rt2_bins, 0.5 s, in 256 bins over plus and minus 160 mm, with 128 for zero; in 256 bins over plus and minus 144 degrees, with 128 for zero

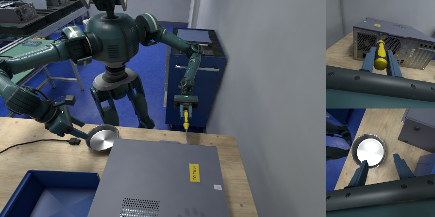R 436 -375 1083, 9 50 -86, 98 -18 0, 57. L 609 0 1051, 71 -71 -3, -71 -70 -4, 24. Camera 927 -429 1576, -54 50 -68, 65 76 4

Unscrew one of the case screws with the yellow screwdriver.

0 128 128 128 128 128 128 123 128 127 128 108 147 124 254
